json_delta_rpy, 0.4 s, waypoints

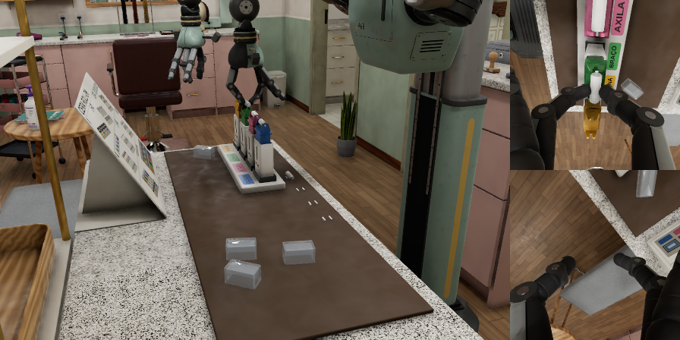R 564 -298 980, 0 0 -100, 59 81 1, 45, tips 0 -32 145, 23 99 132, 0 30 147, -23 103 129. L 461 -61 950, 1 1 -100, 100 -3 1, 8, tips 0 14 145, 23 -93 137, 0 -12 146, -23 -91 138. Base. Camera 757 1137 1231, -24 -90 -37, -96 26 -3

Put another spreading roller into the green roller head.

{"right": {"position": {"x": -0.1, "y": 0.1, "z": 0.1}, "grip": 0.36, "thumb": {"thumb_x": 0.0, "thumb_y": -0.4, "thumb_z": 0.1}, "index": {"index_x": 0.0, "index_y": 4.6, "index_z": -4.5}, "middle": {"middle_x": 0.0, "middle_y": 0.4, "middle_z": 0.1}, "ring": {"ring_x": 0.0, "ring_y": 0.3, "ring_z": -0.4}}, "left": {"position": {"x": -0.9, "y": 0.2, "z": -9.2}, "grip": 0.00, "thumb": {"thumb_x": 0.0, "thumb_y": -3.2, "thumb_z": -1.6}, "index": {"index_x": 0.0, "index_y": -3.1, "index_z": -3.3}, "middle": {"middle_x": 0.0, "middle_y": 5.5, "middle_z": -1.9}, "ring": {"ring_x": 0.0, "ring_y": -4.6, "ring_z": -4.0}}, "base": {"forward": 0.0, "left": -0.1, "turn_left": 0.0}}
